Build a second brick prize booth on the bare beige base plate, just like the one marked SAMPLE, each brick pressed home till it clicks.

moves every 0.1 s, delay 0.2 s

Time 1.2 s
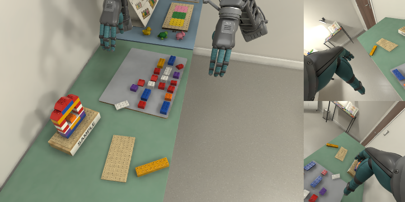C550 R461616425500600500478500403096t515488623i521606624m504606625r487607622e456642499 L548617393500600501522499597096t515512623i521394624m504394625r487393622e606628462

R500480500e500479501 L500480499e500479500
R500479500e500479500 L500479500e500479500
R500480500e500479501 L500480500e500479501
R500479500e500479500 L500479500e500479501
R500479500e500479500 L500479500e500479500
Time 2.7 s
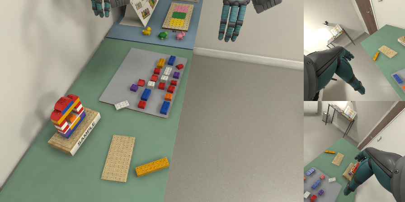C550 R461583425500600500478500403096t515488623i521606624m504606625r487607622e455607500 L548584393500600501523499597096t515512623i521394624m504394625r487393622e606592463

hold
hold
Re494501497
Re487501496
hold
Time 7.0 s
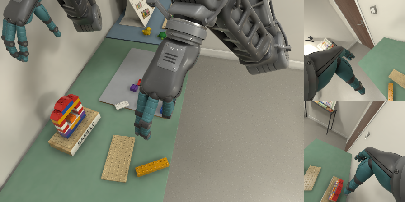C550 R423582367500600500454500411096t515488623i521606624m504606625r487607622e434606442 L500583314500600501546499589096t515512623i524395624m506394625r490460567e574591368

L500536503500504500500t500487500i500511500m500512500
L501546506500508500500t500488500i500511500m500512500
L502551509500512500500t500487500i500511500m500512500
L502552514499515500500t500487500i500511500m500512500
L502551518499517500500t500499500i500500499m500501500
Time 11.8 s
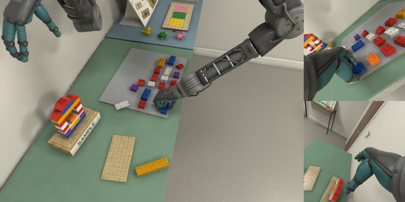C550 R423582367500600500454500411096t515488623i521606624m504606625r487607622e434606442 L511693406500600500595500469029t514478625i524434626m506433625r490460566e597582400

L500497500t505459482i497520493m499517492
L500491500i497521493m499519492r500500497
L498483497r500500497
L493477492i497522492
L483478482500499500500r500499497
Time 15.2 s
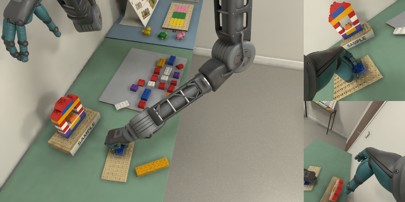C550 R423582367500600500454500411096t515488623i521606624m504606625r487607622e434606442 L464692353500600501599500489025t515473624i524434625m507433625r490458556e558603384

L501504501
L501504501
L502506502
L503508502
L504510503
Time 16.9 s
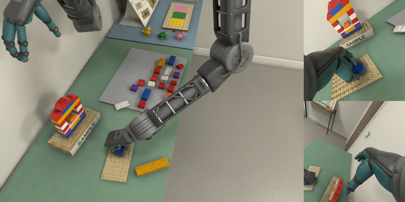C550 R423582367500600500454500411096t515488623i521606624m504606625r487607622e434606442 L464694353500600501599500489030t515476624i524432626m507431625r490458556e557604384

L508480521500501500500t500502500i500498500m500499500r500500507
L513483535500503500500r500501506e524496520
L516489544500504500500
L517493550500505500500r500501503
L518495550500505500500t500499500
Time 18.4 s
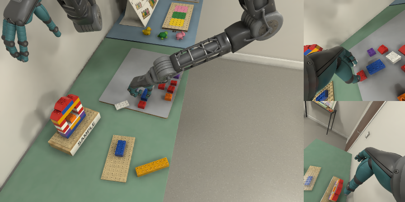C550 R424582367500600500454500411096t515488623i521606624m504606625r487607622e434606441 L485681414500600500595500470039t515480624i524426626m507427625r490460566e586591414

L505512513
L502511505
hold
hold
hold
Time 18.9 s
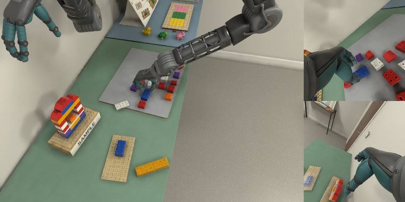C550 R423582367500600500454500411096t515488623i521606624m504606625r487607622e434606441 L488685426500600500595500468039t515480624i524426626m507427625r490460566e586590420

hold
L500505500
L500510500
L500515500
L500516500
L500514501
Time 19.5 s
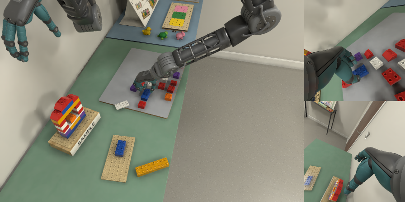C550 R423582367500600500454500411096t515488623i521606624m504606625r487607622e434606441 L488688426500600500595500468039t515480624i524426626m507427625r490460566e585591419

L500509500t500496500i500506500m500504500
L500505500e498501501
Lt500496500i500506500m500505500e499500502
Lt500496500i500506500m500505500
Li500506500
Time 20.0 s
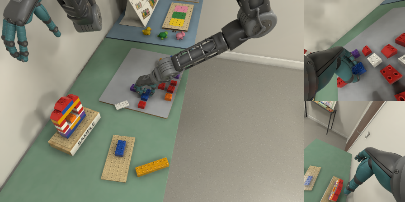C550 R423582367500600500454500411096t515488623i521606624m504606625r487607622e434606441 L488693426500600500595500468033t515478624i524430626m507429625r490460566e583593418

Lt500501500i500502499m499500500
Lt502485496i499508497m499506497r500500499
Lt503469490i498514495m499513495r500500497
L500494500t505458482i497520493m499518492
L500487499t505460483r500500497
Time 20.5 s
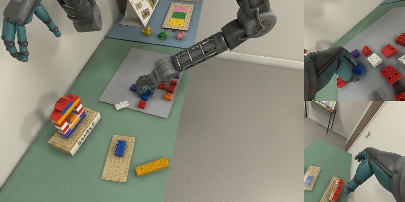C550 R423582367500600500454500411096t515488623i521606624m504606625r487607622e434606442 L488693426500600500595500468028t515477624i524434625m506433625r490460566e583593418

L498480494i497522493m500519492r500500497
L495477485i497522492
L490481469500499500500r500500497
L486488454500497500500e496507478
L483495446500496500500i495521492r500499497e490511474
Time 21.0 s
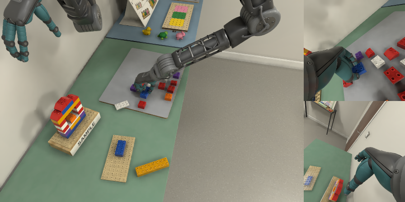C550 R423582367500600500454500411096t515488623i521606624m504606625r487607622e434606442 L487685422500600500595500468025t515474624i526435626m508433625r490460561e585591416

L481498446501496501500e487512473
L482500445500496501500e485511472
L482500444500496500500t506460482r500499498e483510472
L482499445500496500500e482509473
L482499445500496500500e481509473
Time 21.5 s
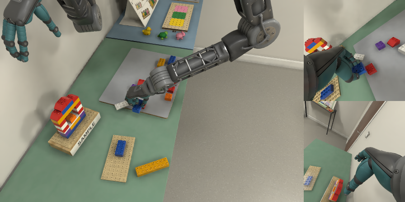C550 R423582367500600500454500411096t515488623i521606624m504606625r487607622e434606441 L480683397500600500597500474025t514474624i524435625m508433625r490459558e581596405

L483500446500496500500r500498499e480508474
L482500445500496500500e478507474
L482499445500496500500e476505474
L482499445500496500500e475504474
L483501447500496500500e473503475
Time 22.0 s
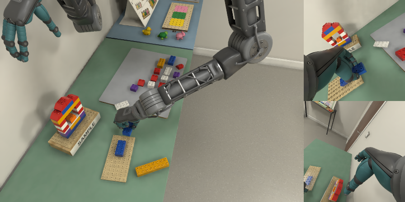C550 R423582367500600500454500411096t515488623i521606624m504606625r487607622e434606441 L470683365500600500598500482025t514474624i524435625m508433625r490457555e568601387

L484503449499497500500
L486507458499498500500
L490512469t507460482
L495514484
L498511494
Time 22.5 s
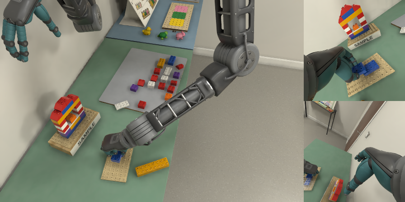C550 R423582367500600500454500411096t515488623i521606624m504606625r487607622e434606442 L463685339500600500599500487025t514474624i524435625m508433625r490456555e555602375

L501507499
hold
hold
L500500501
hold
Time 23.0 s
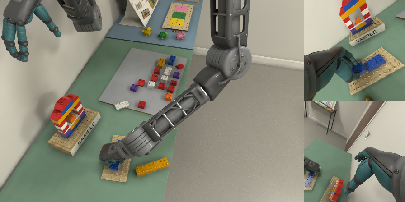C550 R423582367500600500454500411096t515488623i521606624m504606625r487607622e434606442 L462689336500600500599500487025t515474624i524435626m508434625r490456555e552602374

hold
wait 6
L500502501501499500500
L500505502501498500500
L499508502501497500500
L500509502501497499500
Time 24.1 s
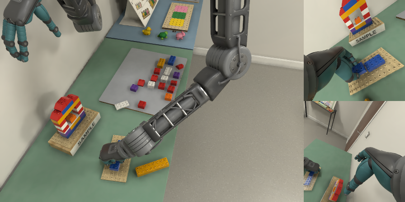C550 R423582367500600500454500411096t515488623i521606624m504606625r487607622e434606441 L462690337500600501599500488025t515474624i524435626m508434625r490456555e552602375

L500507501
L500505500
L500503500500499500500
L500503500
L501505501
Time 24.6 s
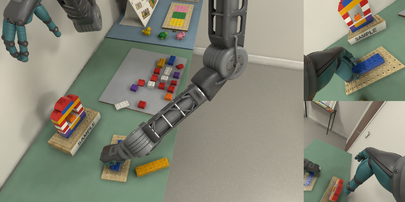C550 R423582367500600500454500411096t515488623i521606624m504606625r487607622e434606442 L462694337501600502600499491025t515474624i524435626m508434625r490456555e550603376

L502507501
L503509502
L504511503
L504512503t504460482
L505513504
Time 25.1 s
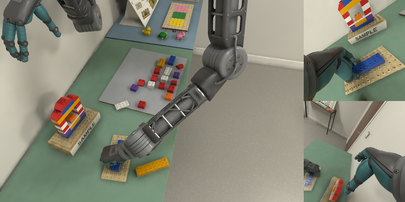C550 R423582366500600500454500411096t515488623i521606624m504606625r487607622e434606442 L462694337500600502600500492025t515474624i524435625m508434625r490456555e550603376

hold
hold
L503506502t503469489i497516495m498514495
L500501501t501489498i499506499m499505499
L500501501t500501500i500499500m500499500
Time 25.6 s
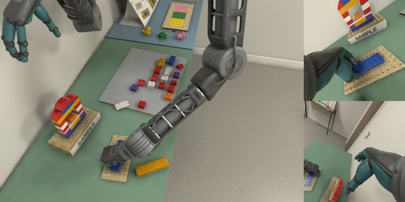C550 R423582366500600500454500411096t515488623i521606624m504606625r487607622e434606442 L462695337500600501600500492025t515474624i524435625m507434624r490456555e550603376

L500500500t500503500i500497500m501497500
L501495500t500504500i500495500m501495500
L501489503t501506500i500492500m500492500r500502504
L504483513t501504500i500494500m499494500r500501505
L509481525500501500500t501501500i500497500m499498500r500501505
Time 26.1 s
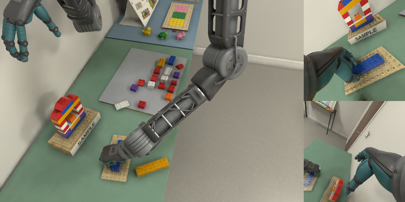C550 R423582367500600500454500411096t515488623i521606624m504606625r487607622e434606441 L462693338501600502600499492033t514479624i524430626m508430625r490456556e550603376

L514486540t500499500r500501506
L517492549500501500500
L518496554500502500500r500501504
L518497554r500501502
L518498553500502500500e525495531
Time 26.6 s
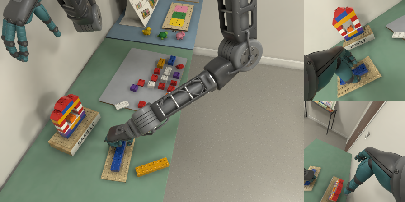C550 R423582367500600500454500411096t515488623i521606624m504606625r487607622e434606441 L468686356501600501600499490039t515481624i524426626m507426625r490459564e563602384

L518498554500503500500e523493532
L519498554500503500500
L518498553500503500500
L518498554
L518498554500502500500
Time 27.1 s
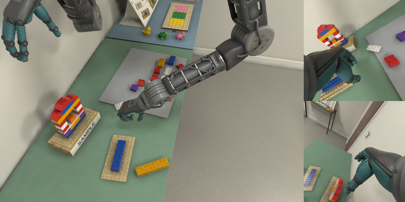C550 R424582367500600500454500411096t515488623i521606624m504606625r487607622e434606442 L477684387501600501599499486039t515481624i524426626m507426625r490460566e578597403

L519498554500503500500
L518498553500503500500e514485533
L518498554500502500500
L518498555500502500500
L518498554500503500500
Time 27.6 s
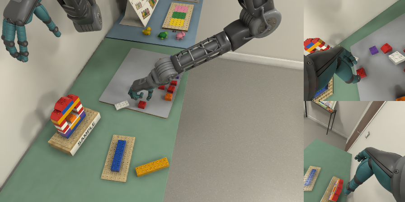C550 R423582367500600500454500411096t515488623i521606624m504606625r487607622e434606442 L485683412501600501598500482039t515480624i524426626m507426625r490460566e585592416

L518498553500503500500
L519498553500502500500
L519498554500502500500
L518497554500502500500
L518497554500503500500
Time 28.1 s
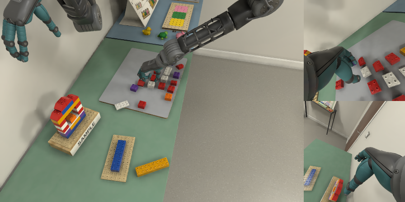C550 R423582367500600500454500411096t515488623i521606624m504606625r487607622e434606442 L494681441500600501598500478039t515480624i524426626m507426625r490460566e589582433

L518498554
L519498553500502500500
L518499553500502500500
L517501550
L514506541500501500500
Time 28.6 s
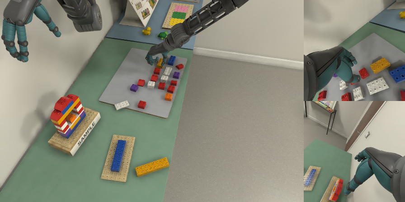C550 R423582367500600500454500411096t515488623i521606624m504606625r487607622e434606442 L504680472500600501596500474039t515480624i524426626m507426625r490460566e588568451

L511511530
L506513515
L501511506
L500507500
L500503499500500500500
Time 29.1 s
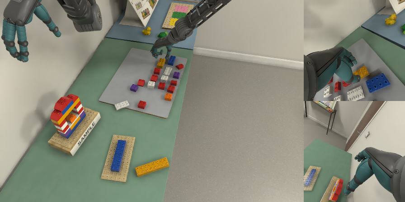C550 R423582367500600500454500411096t515488623i521606624m504606625r487607622e434606442 L508685486500600500596500473039t515480624i524426626m507426625r490460566e582566458

L500500500
hold
L500500500
L500504500
L500509499
L500515499
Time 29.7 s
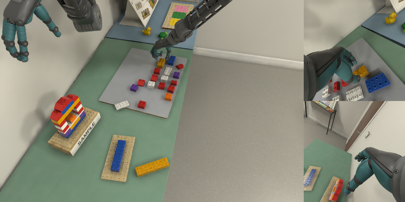C550 R423582367500600500454500411096t515488623i521606624m504606625r487607622e434606442 L508686486500600500596500473039t515480624i524426626m507426625r490460566e582567458

L500517499
L500514500
L499509500t500495500i500506499m500504500
L500505500
L500503500i500506500m500504500
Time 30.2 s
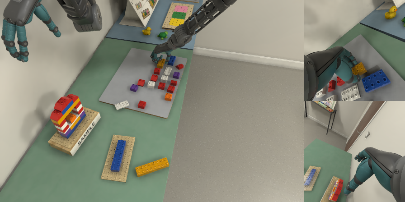C550 R423582367500600500454500411096t515488623i521606624m504606625r487607622e434606442 L508693486500600500596500473038t515480624i524427626m507427625r490460566e579572456

L501501500t500496500i500504500m500504500
Lt500501500i500499500m500504500
Lm500504500
Lt501492498i499504499m500502499
L500499500t502475493i498513497m499509497r500500498
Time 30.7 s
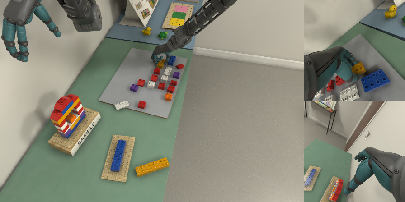C550 R423582367500600500454500411096t515488623i521606624m504606625r487607622e434606442 L508694485500600500596500473031t515477624i524431625m507433625r490460566e578573456

L500494500t504461485i498520494m499515493r500500497
L500488499t504460483i498521493m499518492
L498481495i497522493m499519492r500500497
L495477487r500500497
L490480472m499519491
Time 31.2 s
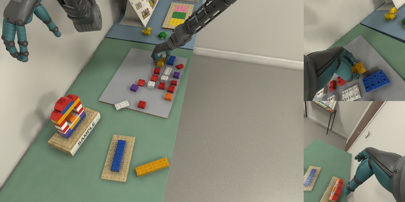C550 R423582367500600500454500411096t515488623i521606624m504606625r487607622e434606442 L508690485500600500596500473025t515473624i524433625m507433625r490460563e580571456

L486487458500499500500t505461482r500499497
L482494449e511513478
L481497448500498500500e507517476
L481498448i498522492m499519492r500499498
L481498447500498500500
